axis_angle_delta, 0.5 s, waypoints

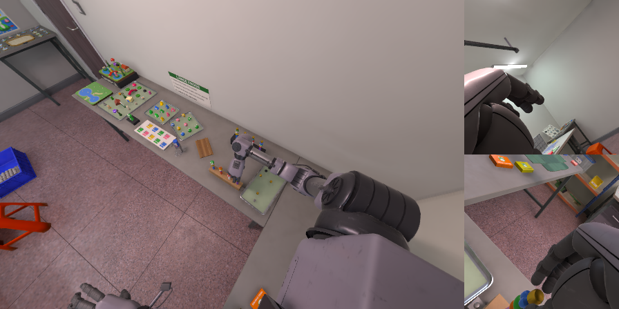R 348 -348 164, 0 0 -100, -24 97 0, 20, tips 15 29 124, 22 65 125, 5 65 125, -11 40 66, -27 37 59. L 443 258 384, 75 26 -61, -59 -17 -79, 96, tips 15 12 123, 26 -105 124, 5 -106 125, -16 -106 122, -40 -102 103. Base. Camera 197 -55 983, 28 -42 -87, -83 -55 0

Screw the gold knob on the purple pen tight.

right position: 0.0 0.0 0.0; rotation: -0.15 0.40 0.90 0.7; gripper: 1.2; thumb: 0.0 0.4 0.0; index: 0.0 -0.5 0.0; middle: 0.0 -0.4 0.0; ring: 0.0 0.0 -0.1; little: 0.0 0.0 -0.1
left position: 0.0 0.0 0.0; rotation: -0.57 0.37 -0.74 0.1
base: 0.0 0.0 0.0
